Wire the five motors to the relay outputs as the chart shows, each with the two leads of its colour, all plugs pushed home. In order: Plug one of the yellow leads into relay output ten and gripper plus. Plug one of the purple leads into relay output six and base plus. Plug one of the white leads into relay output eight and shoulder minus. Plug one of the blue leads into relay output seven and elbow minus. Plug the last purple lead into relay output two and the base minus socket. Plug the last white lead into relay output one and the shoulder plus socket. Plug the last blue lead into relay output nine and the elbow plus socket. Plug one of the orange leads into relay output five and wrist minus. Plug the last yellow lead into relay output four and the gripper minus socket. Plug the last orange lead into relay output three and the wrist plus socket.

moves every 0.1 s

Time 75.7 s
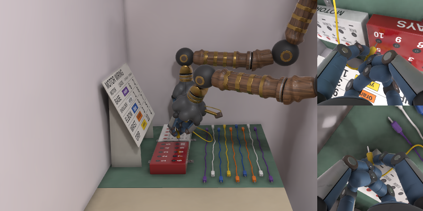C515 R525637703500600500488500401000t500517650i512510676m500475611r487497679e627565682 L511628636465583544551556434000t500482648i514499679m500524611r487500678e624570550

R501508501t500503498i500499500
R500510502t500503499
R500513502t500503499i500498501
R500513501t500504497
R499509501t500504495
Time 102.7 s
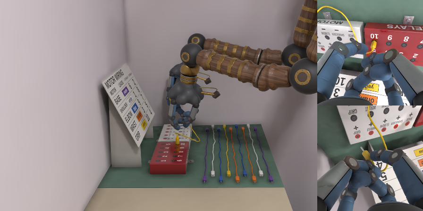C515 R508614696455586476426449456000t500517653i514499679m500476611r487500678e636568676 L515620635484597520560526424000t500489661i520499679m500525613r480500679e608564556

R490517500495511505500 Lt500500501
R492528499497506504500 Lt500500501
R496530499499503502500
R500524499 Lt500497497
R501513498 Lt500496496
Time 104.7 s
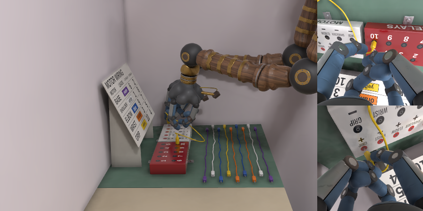C515 R505630697451584476424446463000t500518652i514501679m500476611r487501678e637568676 L515620635484597520560526424000t500490662i520499679m500525613r480500679e608564556

R501499500506492490500
R498499499507490487500 Lt500498498
R498499499508491487500 Lt500498498
R498499498508491487500
R499499498507491488500 Lt500499499
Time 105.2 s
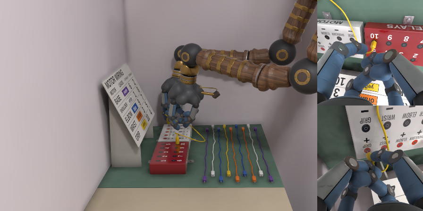C515 R504631697475595482423469444000t500517652i514501679m500476611r486501678e624564681 L515620635484597520560526424000t500488659i520499679m500525613r480500679e608564556

R500502499504494492500 Lt500499500
R501506499
R502508499 Lt500499500
R502507500 Lt500500501
R502506500
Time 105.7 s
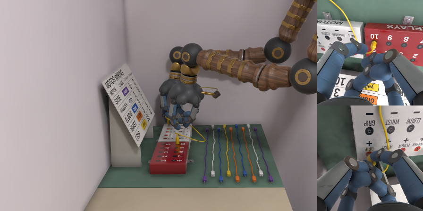C515 R504633698480597484424474440000t500519650i513500678m500476610r486500678e620561682 L515620635484597520560526424000t500489661i520499679m500525613r480500679e608564556

R502505500 Lt500500501
R503506500 Lt500500501
R503506500
Lt500497497
Lt500496495
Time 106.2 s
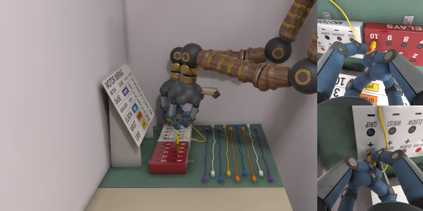C515 R505634698480597484424474440000t500519649i513501678m500476610r487501678e620562682 L515620635484597520560526424000t500490662i520499679m500525613r480500679e608564556

R502504499
hold
Rt500496503i504500500m500498501r496500500
Rt500495505
Ri504500500r496500500
Ri505500500m500498502r495500500 Lt500499500
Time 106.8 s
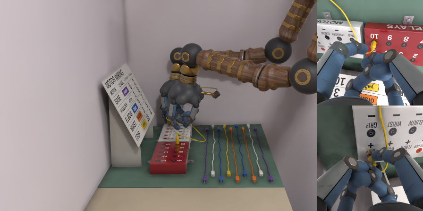C515 R505634698480597484424474440000t500518648i516501678m500476610r484502678e620562682 L515620635484597520560526424000t500489659i520499679m500525613r480500679e608564556

Ri503499501r497499501
hold
Rt500496506m500499503 Lt500500501
Rt500496507
Lt500500501
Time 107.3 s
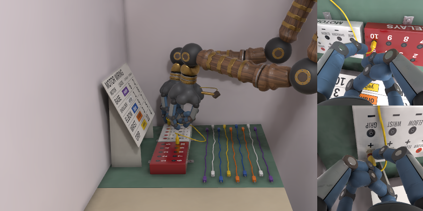C515 R505634698480597484424474440000t500517649i520500679m500475611r480501679e620562682 L515620635484597520560526424000t500489661i520499679m500525613r480500679e608564556

Rt500496507 Lt500500501
Rt500496507 Lt500499500
Rt500495508 Lt500497496
Rt500492512
Rt500489513
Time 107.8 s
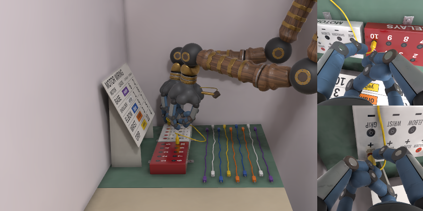C515 R505634698480597484424474440000t500517651i520500679m500476611r480501679e620562682 L515620635484597520560526424000t500490662i520499679m500525613r480500679e608564556

R502506499t500487512 Lt500498498
R502509499t500486509 Lt500498498
R501510498t500488506
R500509498t500489505 Lt500499499
R502508499t500492505 Lt500499500
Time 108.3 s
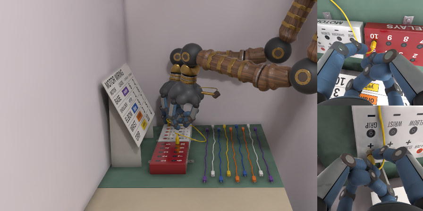C515 R504635698480597484424474440000t500513649i520500679m500475613r480501679e620561682 L515620635484597520560526424000t500488659i520499679m500525613r480500679e608564556

R504507500t500493507
R504507501t500495510 Lt500499500
R504506501t500496514r500499500 Lt500500501
R503506500t500499512i500498500r501498500
Rt500499511r501498500 Lt500500501
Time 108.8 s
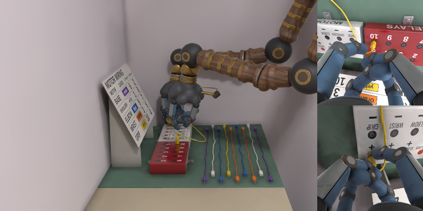C515 R505636698480597484424474440000t500516648i520500679m500475613r480500679e620562682 L515620635484597520560526424000t500489661i520499679m500525613r480500679e608564556

R501506498t500496513 Lt500500501
R500504497t500492516i500501500r500501500
R500494498t500486519i500501500 Lt500497497
R502484498t500481520 Lt500496495
R505476499t500482516e503500503
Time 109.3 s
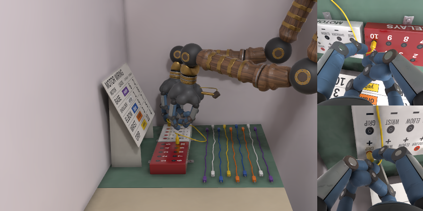C515 R505632698480597484424474440000t500513661i520500679m500476613r481500679e620562682 L515620635484597520560526424000t500491662i520499679m500525613r480500679e608564556

R509472499t500495504
R512475498t500504496
R512482497t500508493
R508490498t500505496
R502497499500500500500 Lt500499500
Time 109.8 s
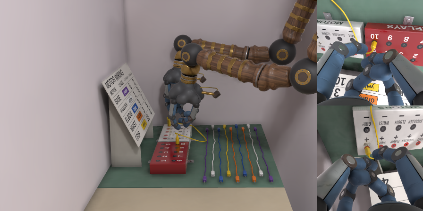C515 R509621697480597484424474440000t500507666i520500679m500475613r481500679e624563682 L516620635484597520560526424000t500489659i520499679m500525613r480500679e608564556

R500500499t500503497
Rt500504495
R503498499501499500500 L502499496500501500500t500500501
R511497499502493499500t500504495 L505498481498507499500
R520496499504486498500 L508497465496514499500t500500501
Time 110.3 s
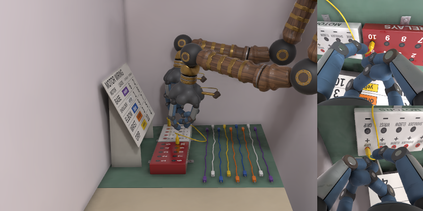C515 R510621697481597485425475439000t500510662i520500679m500475613r481500679e625564682 L516620634485597520558525423000t500489661i520499679m500525613r480500679e609565555

R523496498505483498500 L509497458495517499500t500500501
R523496498505483497500 L509497458494517498500t500499500
R523497499504484497500 L508497459494516498500t500497496
R523498500504483497500 L508498459494516498500
R523497500505483497500t500501500 L509498459493517498500t500497496
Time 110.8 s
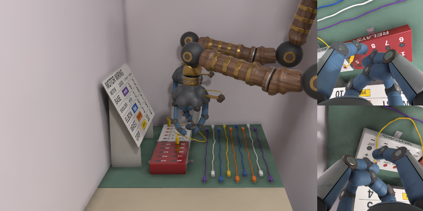C515 R524619698490599489450485415000t500512660i520500679m500475613r481500679e631566680 L521619609493599514529515405000t500490661i520499679m500525613r480500679e616567548

R523497499505483497500 L509498459493517498500
R523497499505483497500t500500501 L509498458494516499500t500498498
R523498499505484497500 L509500458494516498500
R521502499505484497500t500500501 L509507461494515498500t500499499
R520509499504485497500t500500501 L508516464495512499500t500499500
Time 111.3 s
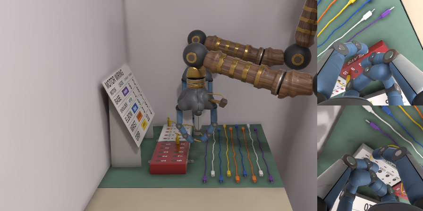C515 R536618698496600496480495402000t500510662i520500679m500475613r481500679e638569676 L526619587499600505498505400000t500488659i520499679m500525613r480500679e622569545

R520524499503488497500 L507527467496509499500
R519536499503492498500t500503496 L506533472497506499500t500499500
R514534499502495499500 L506530479498504500500t500500501
R509525500501497500500t500503496 L504522485498503501500
R505512500501498500500 L503511492t500500501
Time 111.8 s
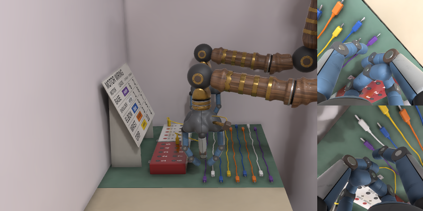C515 R545634699500600499495499400000t500511660i520500679m500475613r481500679e645570671 L529634573500600500486500401000t500489661i520499679m500525613r480500678e629571543

R503503500 L501502497t500500501
hold
Lt500497497
R501501499t500502498 L501501500t500498498
R501512500 L501512501
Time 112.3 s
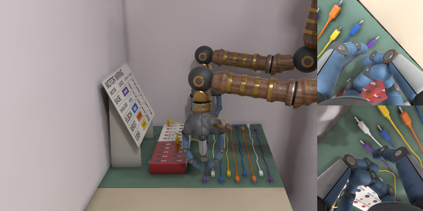C515 R545635699500600500496500400000t500512659i520500679m500475613r481500679e646571670 L529635572500600500486500401000t500491662i520499679m500525613r480500678e630571543

R500523500500501500500t500501499 L500523501t500498498
R500522500 L500522500
R501515500 L500515500
R501508500t500500501 L501508500t500498498
R502504499 L502504499t500498497
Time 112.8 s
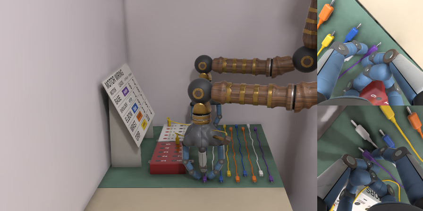C515 R545645699501600500495500400000t500512659i520500679m500475613r481500679e645571671 L529645573500600499486499401000t500489661i520499679m500525613r480500678e629571543

hold
Rt500502498
R500499500t500501498
Lt500499500
Rt500502498
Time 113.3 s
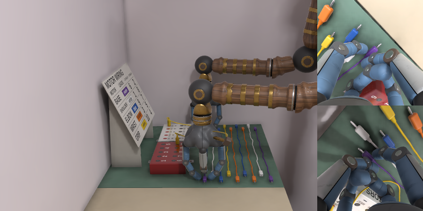C515 R545646699500600500495500400000t500511660i520500679m500475613r481500679e645571671 L529646573500600499486499401000t500488659i520499679m500525613r480500678e630571543

Rt500502497 Lt500500501
Rt500502497 Lt500492492i495501499r505500500
Rt500502498 Lt500493493
Li495500499r505500499
Lt500496495i494500498r507500497
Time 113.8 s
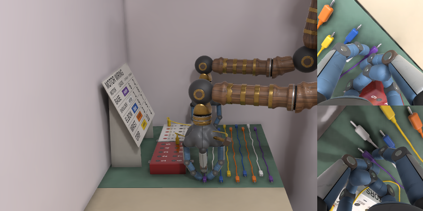C515 R545646699500600500495500400000t500512657i520500679m500475613r481500679e645571671 L529646573500600499486499401000t500485656i515500678m500524613r485500679e630571543

Rt500501500 Lt500496495i493500498r507500497
Lt500496495i493500497r507500497
Rt500500501 Lt500496495i492500497
Rt500500502 Lt500496495r507500497
Rt500499502 Lt500496495
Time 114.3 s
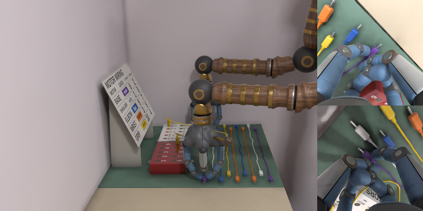C515 R545646699500600500495500400000t500512659i520500679m500475613r481500679e645571671 L529646573500600499486499401000t500483651i513500679m500524612r486500679e630571543

Li494500496
Rt500501498
hold
hold
Rt500508493i495500499r505500499
Rt500508493
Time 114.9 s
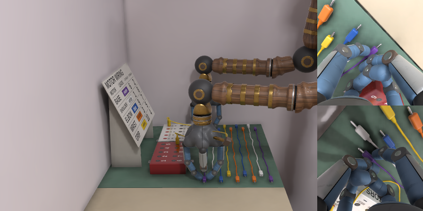C515 R545646699500600500495500400000t500514657i517500679m500476613r483500679e645571671 L529646573500600499486499401000t500483651i514500678m500524612r486500679e630571543

Rt500507493i495500499r505500499
Ri494500498r506500498
Rt500504495i493500498r507500498
Rt500504495
Rt500504495i492500497r508499497
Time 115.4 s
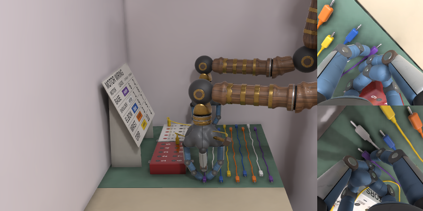C515 R545646699500600500495500400000t500517653i514500679m500476612r486500679e645571671 L529646573500600499486499401000t500483650i514500678m500524612r486500679e630571543

Ri492500496
hold
Rt500504497r507500496
Rt500504496
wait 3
R501500500
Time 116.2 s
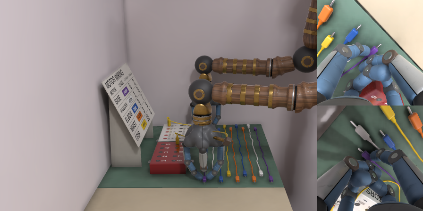C515 R545646699500600500495500400000t500517652i514500679m500476612r487500679e645571671 L529646573500600500486499401000t500483651i514500678m500524612r486500679e630571543

hold
R501500500
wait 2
R501497500 L501496500
R501491500 L501490500
R501474500 L501475501
R501459501500501500500 L501459502
